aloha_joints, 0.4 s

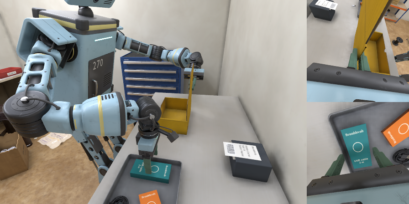R joints 63 59 -61 96 69 -84 33, 458 -380 64, 1 0 -100, 1 -100 0, 79. L joints 77 28 -63 64 116 -70 -73, 570 84 173, -8 -82 -57, -100 7 3, 6. Torso joints 489. Base. Camera 595 -809 518, -24 87 -44, 97 25 -5
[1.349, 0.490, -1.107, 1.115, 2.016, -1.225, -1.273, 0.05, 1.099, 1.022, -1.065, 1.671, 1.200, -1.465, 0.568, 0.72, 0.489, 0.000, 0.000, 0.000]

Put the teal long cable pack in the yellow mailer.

[1.325, 0.492, -1.089, 1.099, 2.037, -1.228, -1.311, 0.00, 1.053, 1.004, -1.079, 1.618, 1.170, -1.400, 0.533, 0.72, 0.489, 0.000, 0.000, 0.000]
